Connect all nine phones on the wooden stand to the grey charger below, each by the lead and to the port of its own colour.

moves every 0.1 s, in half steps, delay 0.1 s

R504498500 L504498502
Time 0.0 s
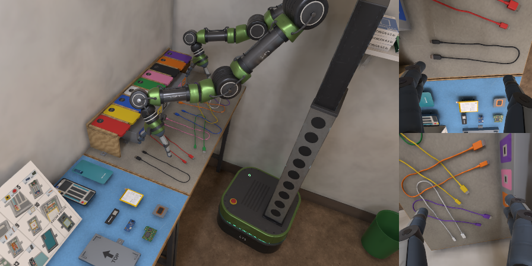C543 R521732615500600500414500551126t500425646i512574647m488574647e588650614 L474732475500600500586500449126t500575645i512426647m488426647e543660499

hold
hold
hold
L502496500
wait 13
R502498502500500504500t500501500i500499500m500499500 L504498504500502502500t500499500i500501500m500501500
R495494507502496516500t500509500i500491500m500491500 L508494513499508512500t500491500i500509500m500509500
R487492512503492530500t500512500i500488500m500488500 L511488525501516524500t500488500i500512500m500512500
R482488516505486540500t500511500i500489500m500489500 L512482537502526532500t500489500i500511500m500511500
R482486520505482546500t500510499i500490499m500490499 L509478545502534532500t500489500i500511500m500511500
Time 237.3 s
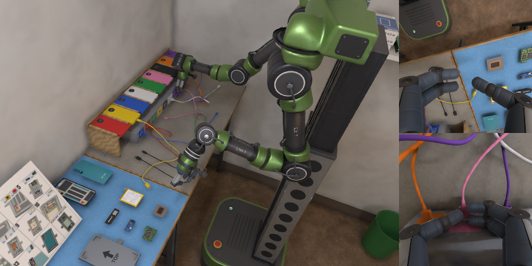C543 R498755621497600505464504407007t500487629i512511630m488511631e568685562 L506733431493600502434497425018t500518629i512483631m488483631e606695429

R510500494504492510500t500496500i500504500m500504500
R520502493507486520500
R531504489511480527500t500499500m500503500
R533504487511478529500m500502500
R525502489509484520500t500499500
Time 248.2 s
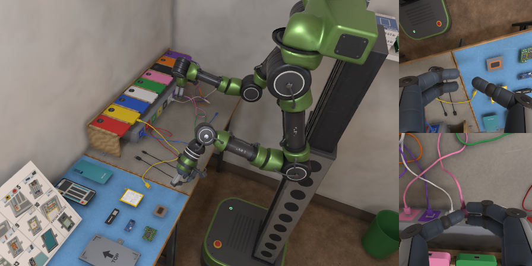C543 R498734582494600505473503404003t500489628i512509631m488509630e579693545 L506734431493600502434497425018t500518629i512483631m488483631e606695429

R462482584500516500500
R447500560
R456506536
R473504517
hold
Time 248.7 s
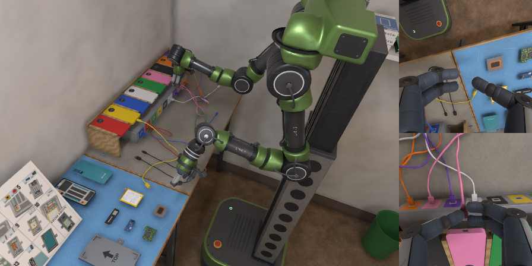C543 R490731596494600505464503407003t500489628i512509631m488509630e569687551 L506734431493600502434497425018t500518629i512483631m488483631e606694429

hold
hold
hold
R492500504500502500500
R484498507
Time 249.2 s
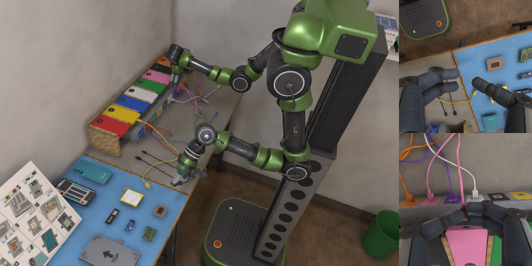C543 R490731596494600505464503407003t500489628i512509631m488509630e568687552 L506733431493600502434497425018t500518629i512483631m488483631e606694429

R482498507500502498500
R484498507
R488498505
R492498504502498500500
R494498506502486500500
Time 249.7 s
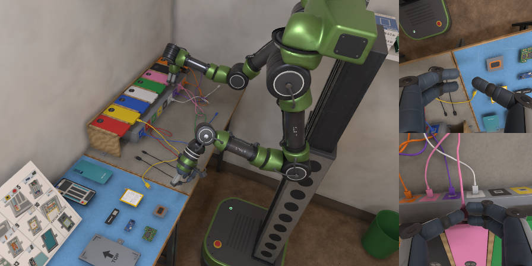C543 R486731598495600505463503407003t500489628i512509631m488509630e565685553 L506733431493600502434497425018t500518629i512483631m488483631e606694429

R492498508500478502500
R492498506500490502500
R490498504500508502500
R492498504500504500500
R492498506502488502500
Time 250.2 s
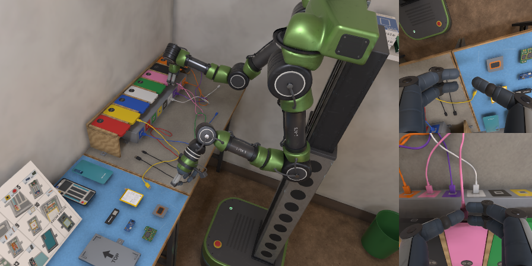C543 R486731598495600505467503406003t500489628i512509631m488509630e564684553 L507733431492600502434497425018t500518629i512483631m488483631e606695429

R494500506505482514500
R496502504507486524500
R496502504507494524500
hold
hold
